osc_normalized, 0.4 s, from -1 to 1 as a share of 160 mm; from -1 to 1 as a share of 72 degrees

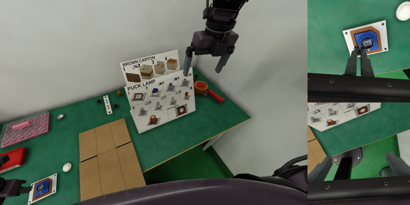R 445 -234 438, 0 0 -100, 0 -100 0, 110. L 240 510 80, 0 1 -100, -6 -100 -1, 7. Base. Camera 129 -10 690, 62 -10 -78, -16 -99 0

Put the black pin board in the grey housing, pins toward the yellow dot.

[0.000, 0.000, 0.000, 0.000, 0.000, 0.000, -1.00, 0.014, -0.124, -0.088, -0.004, -0.005, 0.232, 0.92, 0.000, 0.000, 0.000]
